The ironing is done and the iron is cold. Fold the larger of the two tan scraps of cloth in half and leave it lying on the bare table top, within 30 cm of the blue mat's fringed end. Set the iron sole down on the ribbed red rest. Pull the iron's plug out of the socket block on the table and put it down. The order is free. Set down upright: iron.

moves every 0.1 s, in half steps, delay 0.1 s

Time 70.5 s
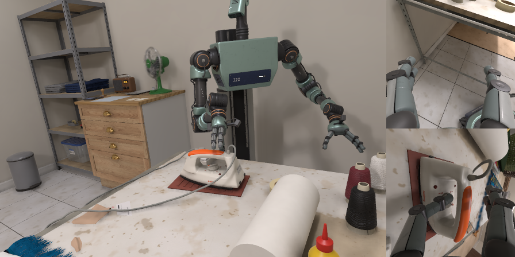C515 R516582465493569428480429433060t500496640i512574647m488574647e503581574 L656610516478553418403491521126t500575645i512426647m488426647e671558640

R498458502e500458494 L498458502e506454500
R500448502e503456490 L500448502e514446499
R500452502e503456492 L500452500e510450499
R500456502e500458494 L498456500e506454498
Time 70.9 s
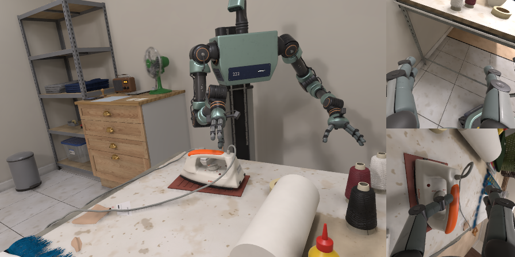C515 R516572465493569428480429433060t500496640i512574647m488574647e503572573 L656599516478553418403492521126t500575645i512426647m488426647e673548640

R498464502e500460496 L498462500e502458500
R498464502e500460496 L500464502e502458500
R498462502e500458496 L500462502e502456500
R498462502e500458496 L500462502e502458500
